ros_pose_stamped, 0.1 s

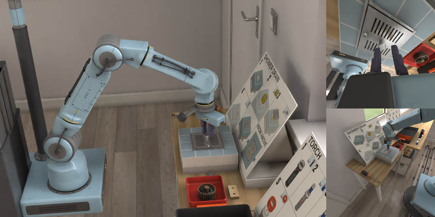R 570 -48 113, 0 0 -100, 63 -78 0, 23. Base. Camera 404 -1583 1078, 1 87 -49, 100 -5 -5
pose: {position: {x: 0.5702, y: -0.0480, z: 0.1132}, orientation: {x: 0.942, y: 0.334, z: 0.002, w: 0.000}}
gripper: {position: 0.0226}
base: {forward: 0.0000, left: 0.0000, turn_left: 0.000}

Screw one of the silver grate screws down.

pose: {position: {x: 0.5683, y: -0.0681, z: 0.1182}, orientation: {x: 0.855, y: 0.519, z: 0.002, w: 0.000}}
gripper: {position: 0.0196}
base: {forward: 0.0000, left: -0.0002, turn_left: 0.000}
